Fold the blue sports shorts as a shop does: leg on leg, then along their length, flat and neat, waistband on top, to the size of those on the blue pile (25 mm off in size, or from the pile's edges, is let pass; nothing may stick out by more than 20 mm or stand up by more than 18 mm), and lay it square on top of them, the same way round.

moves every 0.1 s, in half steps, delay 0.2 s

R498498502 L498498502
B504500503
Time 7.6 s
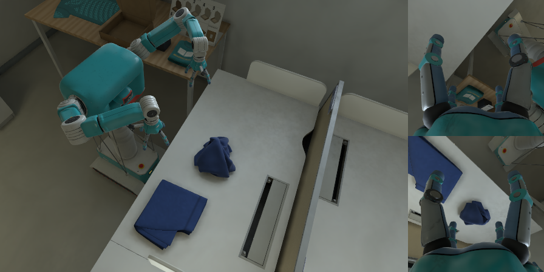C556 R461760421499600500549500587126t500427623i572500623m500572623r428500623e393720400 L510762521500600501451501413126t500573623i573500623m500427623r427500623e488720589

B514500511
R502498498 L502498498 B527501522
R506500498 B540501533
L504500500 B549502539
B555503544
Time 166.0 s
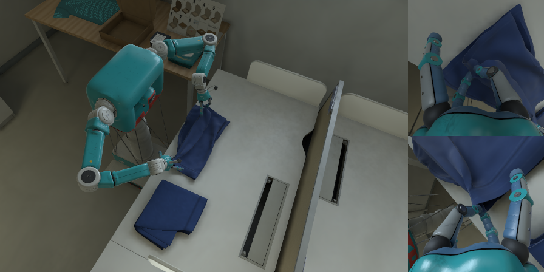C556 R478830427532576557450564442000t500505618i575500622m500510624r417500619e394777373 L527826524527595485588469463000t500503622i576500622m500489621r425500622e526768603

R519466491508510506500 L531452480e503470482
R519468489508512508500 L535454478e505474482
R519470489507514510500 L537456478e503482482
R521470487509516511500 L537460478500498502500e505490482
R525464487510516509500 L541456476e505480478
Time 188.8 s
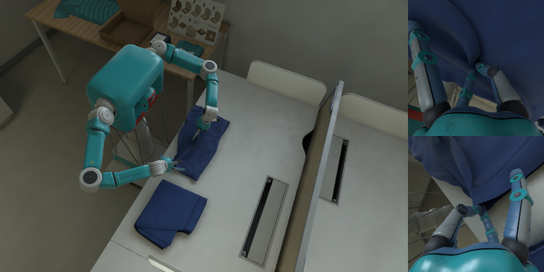C556 R479835427532576556456564437000t500505618i575500622m500511625r417500619e395779373 L516839488477596513586526455000t500508625i593500612m500495627r409500613e526778553

Li497500502
Li499500501
Lr502500501
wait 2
L498494502498500498500r503500501
L498488502498500496500r504500502
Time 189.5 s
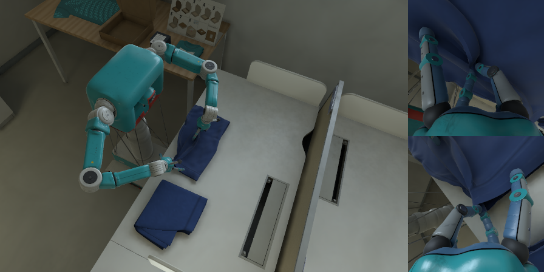C556 R479835427532576556456564437000t500505618i575500622m500511625r417500619e395779373 L516839488477596513586526455000t500507625i585500618m500495627r416500618e526778553

L498480504498498494500r504500502
L496472506496498494500r505500502
L494466506494500494500r504500502
L490466505494500492500r504500502
L488466505495500490500
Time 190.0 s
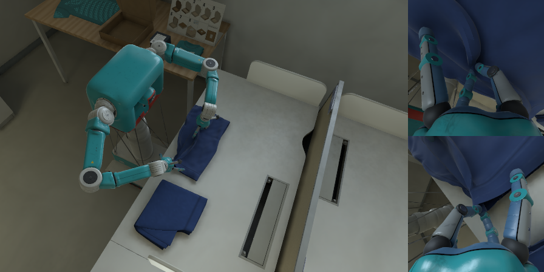C556 R479835427532576556456564437000t500505618i575500622m500511625r417500619e395779373 L516834489482598510587521455000t500507625i585500618m500495627r422500621e527774556

L488466507495500490500
L485464509493500488500
L479466511493500486500
L475472513493500486500
L475480515491500485500
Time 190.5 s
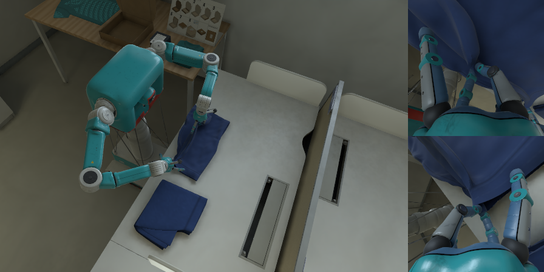C556 R479835427532576556456564437000t500505618i575500622m500511625r417500619e395779373 L513826491492600505589509454000t500507625i585500618m500495627r424500622e528769559

L475490517491500485500
L473498517493500486500
L473502515493500488500
L473502515495500488500
L477504513497500490500
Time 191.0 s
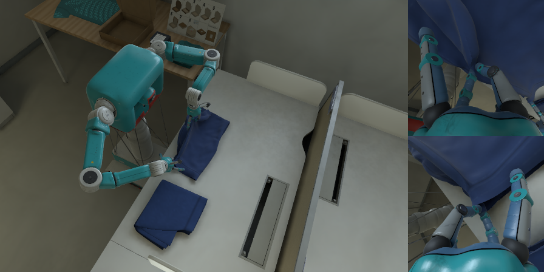C556 R479835427532576556456564437000t500505618i575500622m500511625r417500619e395779373 L506823495507600496589492454000t500507625i585500618m500495627r425500622e529765564

L483504509496500494500
hold
hold
L498498500
hold
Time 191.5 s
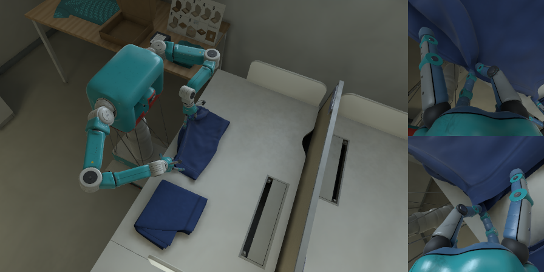C556 R479835427532576556456564437000t500505618i575500622m500511625r417500619e395779373 L502824497512599493588486455000t500507625i585500618m500495627r425500622e529766564

hold
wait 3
R498498500 L496502504498500498500
R498500500 L494506504498500496500
R498500500500498498500 L492510506496500494500
R496502500 L490514505496502494500
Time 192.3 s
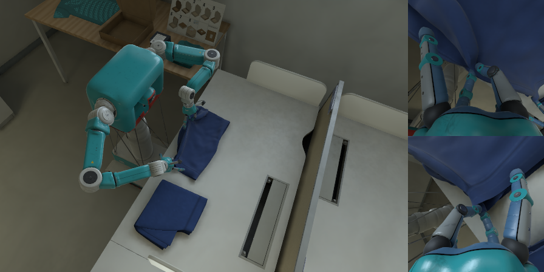C556 R479835427532576556456564437000t500505618i575500622m500511625r417500619e395779373 L502826497513599493588485455000t500507625i585500618m500495627r425500622e529766564

R496504500498498500500 L490518507496500492500
R496504502498498500500 L490522507496500492500
R496504502 L490522505494500492500
R496504500 L492522506494500492500
R496504500498498498500 L492522506496500492500
